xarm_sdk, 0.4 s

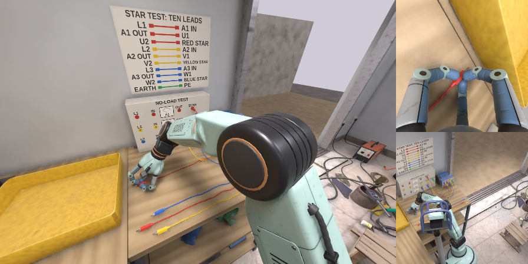R 516 246 858, 0 61 -79, 87 39 30, 9, tips 0 -14 132, 9 5 133, -11 8 133. Base. Head -24 30. Camera 100 173 1307, 79 -35 -51, -41 -91 0
arm.set_servo_cartesian([516.0, 246.0, 857.7, 159.0, -32.1, 125.4])
arm.set_gripper_position(54)
arm.move_thumb(0.0, -13.9, 132.4)
arm.move_index(8.9, 5.0, 132.8)
arm.move_middle(-11.0, 7.7, 133.2)
base.move(0.0, 0.0, 0.0)
head.move(-24.1, 30.5)

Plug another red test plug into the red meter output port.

arm.set_servo_cartesian([516.0, 246.1, 861.2, 158.8, -32.2, 125.5])
arm.set_gripper_position(0)
arm.move_thumb(0.0, -11.2, 130.9)
arm.move_index(5.2, 3.2, 130.4)
arm.move_middle(-7.3, 4.1, 130.5)
base.move(0.1, 0.0, 0.0)
head.move(-24.0, 30.5)
